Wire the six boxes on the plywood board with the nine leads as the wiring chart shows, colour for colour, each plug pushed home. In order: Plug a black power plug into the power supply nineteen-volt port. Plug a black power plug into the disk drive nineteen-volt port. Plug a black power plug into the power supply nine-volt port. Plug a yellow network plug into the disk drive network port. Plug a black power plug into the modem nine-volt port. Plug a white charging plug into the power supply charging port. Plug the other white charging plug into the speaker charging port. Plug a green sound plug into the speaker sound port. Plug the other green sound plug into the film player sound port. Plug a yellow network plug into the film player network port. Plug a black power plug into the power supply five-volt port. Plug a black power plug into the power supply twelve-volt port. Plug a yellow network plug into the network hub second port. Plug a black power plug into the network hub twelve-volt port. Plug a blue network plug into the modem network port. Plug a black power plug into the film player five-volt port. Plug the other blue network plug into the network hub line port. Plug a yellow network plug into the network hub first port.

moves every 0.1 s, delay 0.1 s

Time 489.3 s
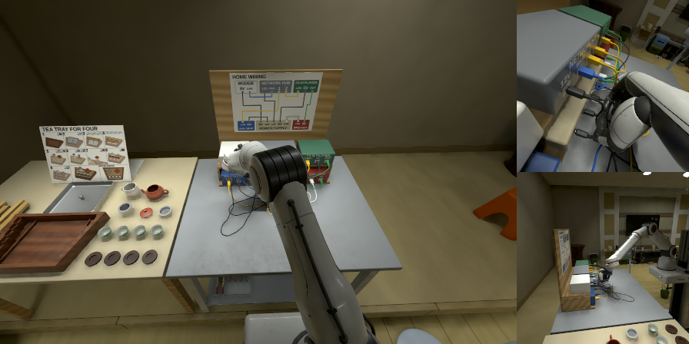C542 R509686429500595531600502497005t524548655i525586657m508562605r486557594l469556584e511570326 E498542

R501465488500500501500i500499499
R501471490500500501500
R501484494
R501494498
hold
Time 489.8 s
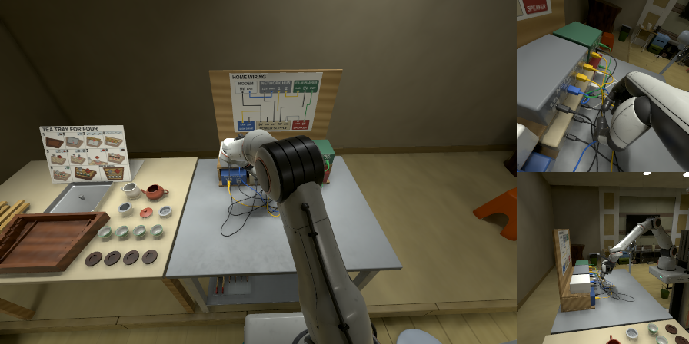C542 R509670424498595532600503497003t524549655i526585657m508561605r486557594l469556584e515559317 E498542

hold
R496494496
R490488492t500497500i499503500
R484481488500499500500t500491500i499508500
R479477484t499486500i498513500
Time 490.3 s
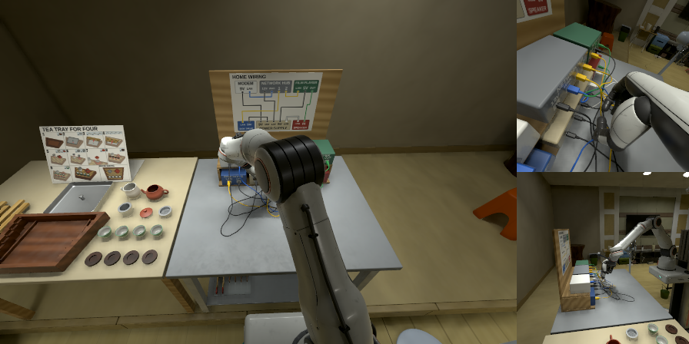C542 R506667422498595531600503497006t524547655i525587657m508562605r486557594l469556584e514557314 E498542

R472474480500498499500t498483506i497516506
R467472478t495484514i497517516
R463472477499498499500t498485519i498517520
R461475476t502487515
R460479476500499499500t502493508i500505505
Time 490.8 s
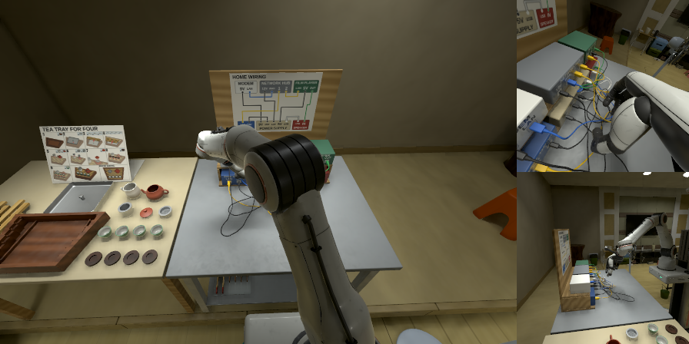C542 R489653410498595531600501501045t521522672i521614676m508562605r486557594l469556584e509552305 E498542

R460483477500498499500t500497502
R463488479t499500500
R468493482499499500500t500499500
R475497487t500499500
R482498491500499500500
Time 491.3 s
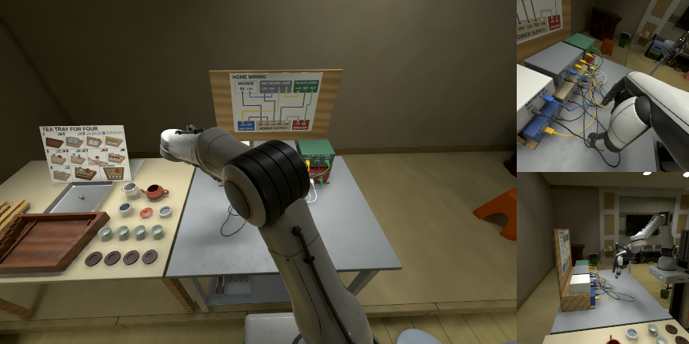C542 R469646399499595531600500503051t522517677i521616678m508562605r486557594l469556584e502553301 E498542

R491498495
R498499497
hold
hold
hold
